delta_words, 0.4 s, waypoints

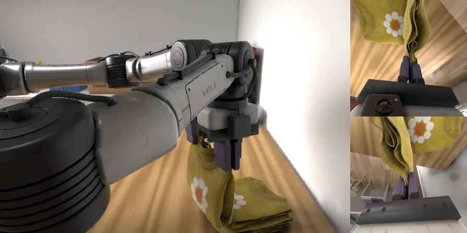R 92 229 445, 4 100 -8, 94 -1 35, 7. L 42 228 563, 3 100 -9, -94 0 -34, 5. Base. Camera 427, 0 31 95, 100 1 0

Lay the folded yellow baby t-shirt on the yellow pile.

R right 85 down 54 away 35 tipaway 1 tipright 4 close 1 L right 84 down 55 away 35 tipaway 2 tipright 4 close 5 B500500500
